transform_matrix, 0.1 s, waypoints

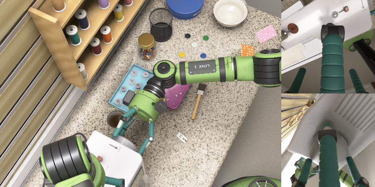R 546 94 243, 0 100 0, -40 0 -92, 84. L 511 247 410, 0 0 -100, 0 -100 0, 102. Camera 303 310 1218, 26 -34 -91, -87 -49 -6
right matrix: 0.916 -0.401 0.002 0.546 -0.003 -0.003 1.000 0.094 -0.401 -0.916 -0.004 0.243; gripper: 0.084
left matrix: 1.000 0.001 -0.001 0.511 0.001 -1.000 0.000 0.247 -0.001 0.000 -1.000 0.410; gripper: 0.102

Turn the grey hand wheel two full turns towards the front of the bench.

right matrix: 0.913 -0.408 0.002 0.546 -0.003 -0.002 1.000 0.095 -0.408 -0.913 -0.003 0.242; gripper: 0.101
